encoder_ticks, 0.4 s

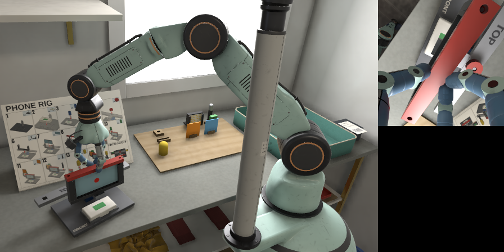R joints -53 39 82 -1 59 42, 324 461 191, -8 -2 -100, 97 21 -9, 15, tips 0 -21 147, 7 11 142, -7 11 142. Torso joints 308. Base. Camera -467 620 772, 75 -45 -48, -47 -88 8
1443,2497,2980,2035,2721,2525,15,0,-21,147,7,11,142,-7,11,142,308,0,0,2048

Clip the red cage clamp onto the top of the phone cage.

1444,2510,2980,2034,2710,2525,0,0,1,136,-5,-2,133,5,-3,133,308,0,0,2048
